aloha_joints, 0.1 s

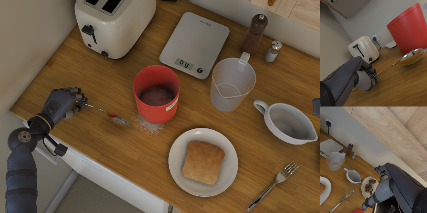R joints 104 11 -75 73 -114 93 -121, 627 3 412, 0 0 -100, 100 0 0, 96, tips 15 -12 123, 21 106 124, 4 106 125, -13 107 122, -28 104 102. L joints 3 38 29 65 93 -43 -63, 531 603 25, 54 -10 -83, -84 -6 -54, 0, tips 16 -40 123, 21 -53 125, 4 -53 124, -12 -51 122, -27 -51 109. Torso joints 843. Camera 289 187 995, 33 19 -92, 49 -87 -1
[0.044, 0.662, 0.506, 1.133, 1.630, -0.757, -1.101, 0.00, 0.016, -0.040, 0.123, 0.021, -0.053, 0.125, 0.004, -0.053, 0.124, -0.012, -0.051, 0.122, -0.027, -0.051, 0.109, 1.822, 0.189, -1.313, 1.277, -1.992, 1.621, -2.115, 1.00, 0.015, -0.012, 0.123, 0.021, 0.106, 0.124, 0.004, 0.106, 0.125, -0.013, 0.107, 0.122, -0.028, 0.104, 0.102, 0.843]

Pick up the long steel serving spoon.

[0.028, 0.558, 0.620, 1.160, 1.729, -0.747, -1.330, 0.00, 0.016, -0.052, 0.118, 0.020, -0.043, 0.120, 0.005, -0.051, 0.123, -0.012, -0.048, 0.120, -0.027, -0.051, 0.109, 1.823, 0.191, -1.312, 1.280, -1.993, 1.621, -2.113, 1.00, 0.015, -0.012, 0.123, 0.021, 0.106, 0.124, 0.004, 0.106, 0.125, -0.013, 0.107, 0.122, -0.028, 0.104, 0.102, 0.843]
